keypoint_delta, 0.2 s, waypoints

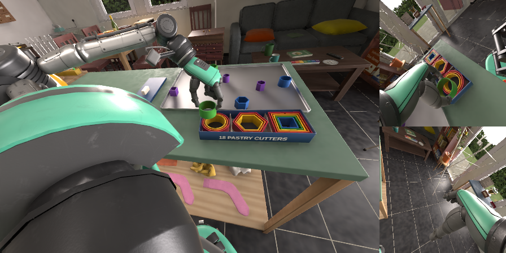R 469 -11 -87, 0 100 -1, 84 1 55, 96, tips 15 -12 123, 21 106 124, 4 106 125, -13 107 122, -28 104 102. L 19 262 350, -1 100 -1, -92 0 40, 33, tips 15 -13 124, 15 -78 125, 6 -45 63, -10 -43 56, -22 -42 51. Base. Head 57 40. Camera 355, -10 70 70, 99 14 0

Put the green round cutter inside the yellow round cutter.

R500500500 L516504485515501494486501503t501491499i501509499m500500500r500499500l500500500 B500500500 E499500
